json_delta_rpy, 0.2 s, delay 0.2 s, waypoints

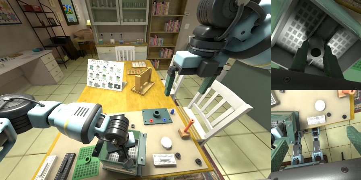R 388 -191 430, 0 0 -100, 0 -100 0, 110. L 337 38 112, 1 0 -100, -16 99 0, 27. Base. Camera 173 -8 617, 78 -7 -62, -9 -100 0

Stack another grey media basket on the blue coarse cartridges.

{"right": {"position": {"x": 0.0, "y": 0.5, "z": -0.5}, "rotation": {"roll": -0.2, "pitch": -0.1, "yaw": 0.0}}, "left": {"position": {"x": 0.7, "y": 0.0, "z": -3.5}, "rotation": {"roll": 0.2, "pitch": 0.3, "yaw": 0.5}, "grip": 0.40}, "base": {"forward": -0.4, "left": -0.4, "turn_left": 0.0}}
